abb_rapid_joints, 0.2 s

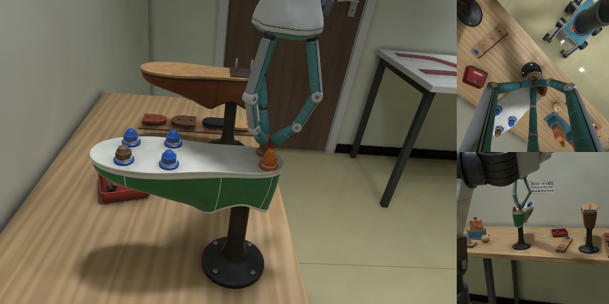R joints 117 44 -111 98 -74 84 131, 520 -160 245, 0 0 -100, -15 99 0, 6, tips 0 -9 198, 8 6 199, -8 5 199. Torso joints 331. Camera 663 265 477, -17 -84 -51, -98 15 9
MoveAbsJ [116.5,44.2,-111.1,97.6,-74.2,83.7,131.1], vmax, fine, tool0;
g_MoveTo 6.4;
Set_thumb [0.0,-9.1,198.2];
Set_index [8.2,5.7,198.6];
Set_middle [-8.0,5.5,198.8];
Set_torso [330.7];

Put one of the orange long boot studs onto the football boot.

MoveAbsJ [117.7,43.8,-113.0,97.7,-73.5,82.5,162.9], vmax, fine, tool0;
g_MoveTo 7.8;
Set_thumb [0.0,4.5,193.6];
Set_index [-13.1,-3.2,189.7];
Set_middle [11.3,-6.0,190.6];
